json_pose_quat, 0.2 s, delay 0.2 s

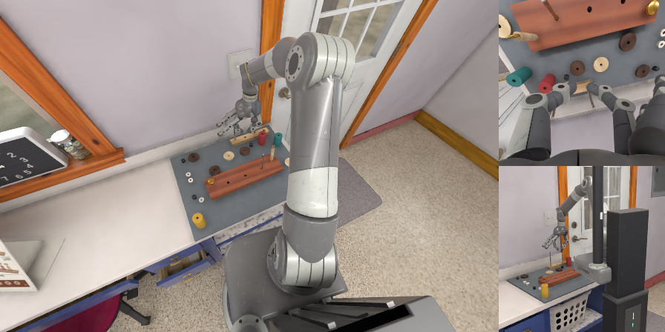R 668 -16 985, 0 11 -99, 7 99 11, 17, tips 0 -22 176, 30 124 157, 0 19 178, -30 124 157. Base. Head -15 56. Camera 10 138 1662, 55 -14 -83, -25 -97 0
{"arm": {"position": [0.668, -0.016, 0.985], "rotation": [0.002, -0.036, -0.998, -0.053], "gripper": 0.017, "thumb": [0.000, -0.022, 0.176], "index": [0.030, 0.124, 0.157], "middle": [0.000, 0.019, 0.178], "ring": [-0.030, 0.124, 0.157]}, "base": [0.000, 0.000, 0.000], "head": [-0.257, 0.970]}

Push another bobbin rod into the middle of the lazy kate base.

{"arm": {"position": [0.744, 0.012, 0.968], "rotation": [-0.001, -0.007, -0.998, -0.055], "gripper": 0.018}, "head": [-0.255, 0.970]}
